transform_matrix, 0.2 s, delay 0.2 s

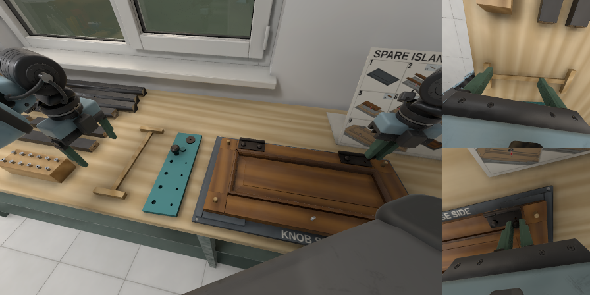R 358 -518 77, 0 0 -100, -47 -88 0, 14. L 594 211 94, 1 0 -100, 82 -58 0, 95. Base. Head -17 49. Camera 205 -23 438, 63 -20 -75, -30 -96 0
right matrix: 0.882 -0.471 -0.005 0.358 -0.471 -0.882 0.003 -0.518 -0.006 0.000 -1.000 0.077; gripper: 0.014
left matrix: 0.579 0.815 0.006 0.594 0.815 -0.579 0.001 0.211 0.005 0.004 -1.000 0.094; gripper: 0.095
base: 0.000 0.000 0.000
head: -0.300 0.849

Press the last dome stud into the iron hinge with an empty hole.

right matrix: 0.882 -0.471 -0.004 0.359 -0.471 -0.882 0.003 -0.517 -0.005 -0.001 -1.000 0.075; gripper: 0.000
left matrix: 0.579 0.815 0.006 0.594 0.815 -0.579 0.002 0.212 0.005 0.004 -1.000 0.094
